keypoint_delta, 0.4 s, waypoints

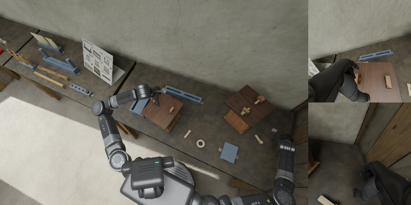R 669 1191 278, -9 98 19, 90 0 43, 26, tips 15 19 124, 15 75 125, 6 44 74, -10 40 66, -21 39 60. L -89 912 487, 16 97 -19, -12 -18 -98, 55, tips 15 1 124, 15 -94 126, 6 -44 74, -10 -40 66, -21 -39 60. Base. Camera 1251, -12 89 45, 99 13 0

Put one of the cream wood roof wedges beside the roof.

R436518439483469583478469570t500499500i500500500m500499500r499500500l500500500 L500500500500501505499500496t500500500i500500500m500500501r500500500l500500500 B500500500
